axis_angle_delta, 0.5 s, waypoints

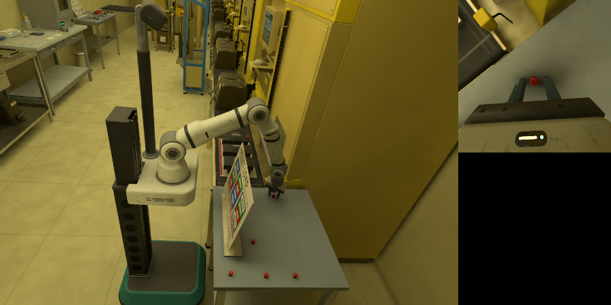R 613 109 19, 9 18 -98, 87 -49 -1, 38. Base. Camera 209 -997 1048, 9 82 -56, 99 -3 10

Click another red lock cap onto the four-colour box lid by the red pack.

rotation: -0.78 0.29 0.56 0.8; gripper: 0.8
base: 0.0 0.0 0.0
